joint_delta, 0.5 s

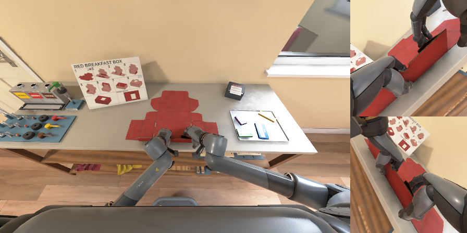R joints 11 54 -60 125 -2 -49 56, 438 -85 57, 12 6 -99, 88 45 13, 60, tips 17 9 124, 27 86 125, 6 85 124, -16 85 121. L joints -9 14 -44 110 -22 -58 39, 451 42 22, 11 -2 -99, -97 19 -12, 0, tips 17 -41 121, 24 -55 124, 6 -53 123, -13 -51 120. Torso joints 722. Base. Head 0 52. Camera 123 0 670, 62 0 -79, 0 -100 0

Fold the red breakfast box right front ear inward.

R562609546547659529458501t500499500i500499500m500499500r500500500 L501499499490503501501500t504473487i498522489m500512494r500504498 B500500500
